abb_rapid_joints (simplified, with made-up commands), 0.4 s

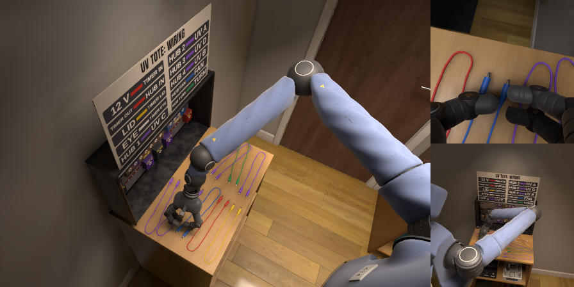R joints 95 20 -119 105 -43 6 147, 663 99 29, -10 35 -93, 90 44 7, 8, tips 0 -15 156, 15 15 158, -15 16 158. Torso joints 782. Base. Camera 311 341 1132, 41 -45 -79, -68 -73 7
MoveAbsJ [94.9,19.8,-119.0,104.6,-42.6,6.1,147.1], v10, fine, tool0;
g_MoveTo 8.4;
Set_thumb [0.0,-15.4,156.1];
Set_index [15.2,15.5,158.4];
Set_middle [-15.2,15.5,158.4];
Set_torso [781.5];
Set_base [0.0,0.0,0.0];

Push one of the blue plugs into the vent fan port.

MoveAbsJ [94.3,19.5,-119.6,104.0,-41.9,5.8,146.6], v30, fine, tool0;
g_MoveTo 14.8;
Set_thumb [0.0,-19.9,157.8];
Set_index [15.2,17.7,160.3];
Set_middle [-15.2,17.7,160.3];
Set_torso [783.0];
